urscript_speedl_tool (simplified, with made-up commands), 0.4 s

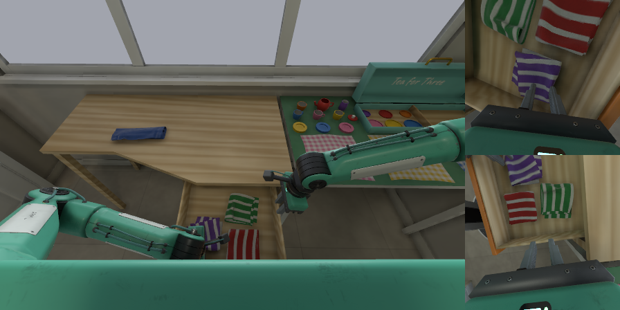R 156 586 243, -20 98 -3, 0 3 100, 25. L -108 715 160, 2 95 30, 7 30 -95, 28. Base. Head 0 52. Camera 1396, 0 79 61, 100 0 0

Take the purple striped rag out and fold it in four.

right: speedl(in_tool([0.000, 0.000, 0.000, 0.00, 0.00, 0.00]), a=5)
right: rq_move(197)
left: speedl(in_tool([-0.021, -0.025, -0.072, -0.20, 0.10, -0.01]), a=5)
left: rq_move(190)
set_base([0.000, 0.000, 0.000])
set_head([0.00, 0.00])
